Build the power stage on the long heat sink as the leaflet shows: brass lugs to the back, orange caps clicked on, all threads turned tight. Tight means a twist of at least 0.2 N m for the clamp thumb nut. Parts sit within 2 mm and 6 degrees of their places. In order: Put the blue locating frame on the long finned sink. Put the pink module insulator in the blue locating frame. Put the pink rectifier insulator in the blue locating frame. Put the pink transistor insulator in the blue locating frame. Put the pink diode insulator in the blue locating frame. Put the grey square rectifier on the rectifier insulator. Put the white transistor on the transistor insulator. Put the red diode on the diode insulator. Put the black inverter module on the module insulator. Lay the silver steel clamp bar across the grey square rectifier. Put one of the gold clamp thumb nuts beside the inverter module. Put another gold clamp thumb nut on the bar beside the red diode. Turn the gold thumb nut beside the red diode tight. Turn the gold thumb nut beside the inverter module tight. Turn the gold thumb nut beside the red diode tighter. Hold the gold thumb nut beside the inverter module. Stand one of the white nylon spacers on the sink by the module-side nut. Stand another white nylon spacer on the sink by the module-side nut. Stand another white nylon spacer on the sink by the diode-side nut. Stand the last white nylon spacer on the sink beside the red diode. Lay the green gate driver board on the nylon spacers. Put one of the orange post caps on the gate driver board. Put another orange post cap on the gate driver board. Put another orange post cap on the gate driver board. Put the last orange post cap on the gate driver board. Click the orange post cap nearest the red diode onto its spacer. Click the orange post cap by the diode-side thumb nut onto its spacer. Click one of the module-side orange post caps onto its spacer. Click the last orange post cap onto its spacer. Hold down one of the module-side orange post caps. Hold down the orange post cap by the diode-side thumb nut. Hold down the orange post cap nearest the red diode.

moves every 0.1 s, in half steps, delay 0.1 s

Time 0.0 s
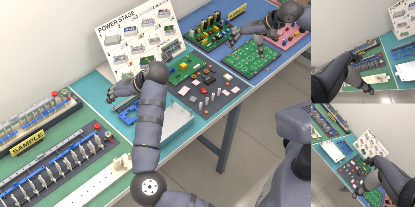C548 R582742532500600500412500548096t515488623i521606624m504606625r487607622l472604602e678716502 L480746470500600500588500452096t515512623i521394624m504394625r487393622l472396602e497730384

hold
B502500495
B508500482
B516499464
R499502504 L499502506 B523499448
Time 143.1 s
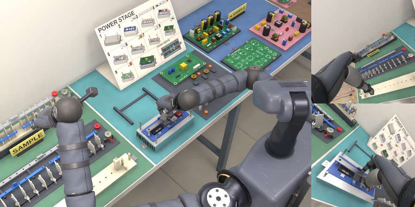C548 R511813510504600507432498573002t515535624i516559625m506545563r490543556l479540552e595776531 L427746439500600500578500437096t515512623i521394624m504394625r487393622l472396602e462745361

hold
hold
hold
hold
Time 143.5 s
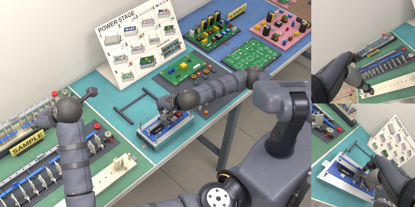C548 R511813510504600507432498573002t515535624i516559625m506545563r490543556l479540552e595776531 L427746439500600500578500437096t515512623i521394624m504394625r487393622l472396602e462745361

R501502498
R501506498
R500508500
R500508500
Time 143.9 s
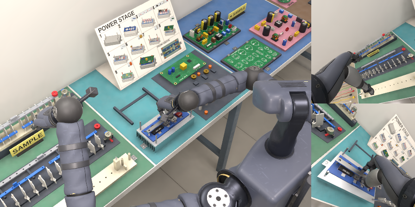C548 R511814510504600507432498573002t515535624i516559625m506545563r490543556l479540552e595777531 L427746439500600500578500437096t515512623i521394624m504394625r487393622l472396602e462745361

hold
hold
hold
R500502500
R500506500
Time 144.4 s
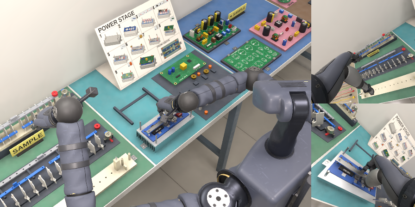C548 R511815510504600507432498573002t515535624i516559625m506545563r490543556l479540552e595777530 L427746439500600500578500437096t515512623i521394624m504394625r487393622l472396602e462745361

R500508500
R500506500
hold
hold
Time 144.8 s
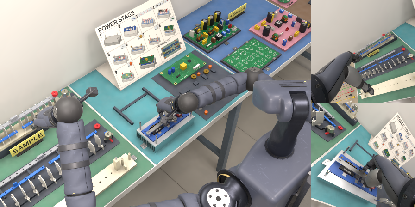C548 R511816510504600507432498573002t515535624i516559625m506545563r490543556l479540552e595778530 L427746439500600500578500437096t515512623i521394624m504394625r487393622l472396602e462745361

hold
R502500500t501506498i501494498l500499501
Rt501500500i500499500l500500501
Rt500499500i500502500l500501500
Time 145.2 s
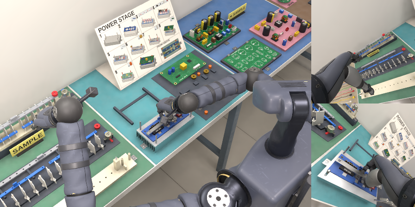C548 R511816510504600507432498573003t515534624i516559625m506545563r490543556l479540553e595778530 L427746439500600500578500437096t515512623i521394624m504394625r487393622l472396602e462745361

R500500500t500498500i500503500l500501500
Rt500497500i500504500
Rt500495500i499505500m500500502r500499502l500500501
Rm500497504r500496504l501499504
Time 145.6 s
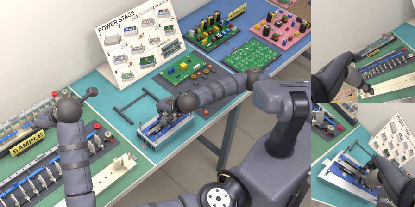C548 R511816510504600507432498573009t515530624i516563626m506545563r490543556l478541553e595778530 L427746439500600500578500437096t515512623i521394624m504394625r487393622l472396602e462745361

Rm500500505r500499505l500500503
Rm500500504r500499503l500500503
Rm500500503r500501504l500500502
R500492500500496500500m500500506
